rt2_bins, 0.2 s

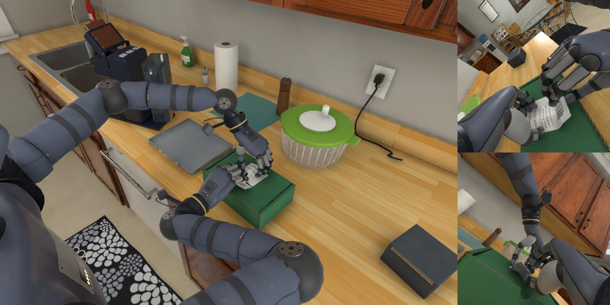R 545 29 110, 85 4 -53, 53 5 85, 21, tips 15 28 124, 21 64 125, 4 64 125, -13 64 121, -28 67 109. L 618 36 91, 1 0 -100, -21 98 0, 37, tips 15 -20 124, 21 -72 125, 4 -73 125, -13 -75 122, -27 -77 109. Base. Camera 176 -376 685, 49 57 -66, 75 -66 -1

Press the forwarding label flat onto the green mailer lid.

0 127 128 128 128 128 128 203 128 128 128 128 128 128 128 128 128 128 128 128 128 128 128 128 128 128 128 128 128 205 128 128 128 128 128 128 128 129 128 128 131 128 128 130 128 128 128 128
